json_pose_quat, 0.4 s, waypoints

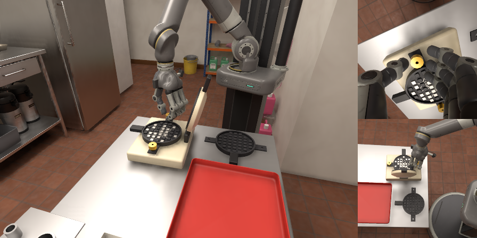R 530 -107 93, 0 5 -100, 7 100 5, 34, tips 0 -29 176, 30 27 178, 0 28 178, -30 27 178. Base. Camera 1097 368 497, -69 -51 -51, -60 80 0
{"arm": {"position": [0.530, -0.107, 0.093], "rotation": [0.000, -0.035, -0.999, -0.023], "gripper": 0.034, "thumb": [0.000, -0.029, 0.176], "index": [0.030, 0.027, 0.178], "middle": [0.000, 0.028, 0.178], "ring": [-0.030, 0.027, 0.178]}, "base": [0.000, 0.000, 0.000]}

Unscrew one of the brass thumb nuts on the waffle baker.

{"arm": {"position": [0.530, -0.108, 0.094], "rotation": [-0.010, -0.430, -0.902, -0.023], "gripper": 0.033, "thumb": [0.000, -0.029, 0.175], "index": [0.030, 0.026, 0.178], "middle": [0.000, 0.027, 0.179], "ring": [-0.030, 0.026, 0.178]}, "base": [0.001, 0.000, 0.000]}
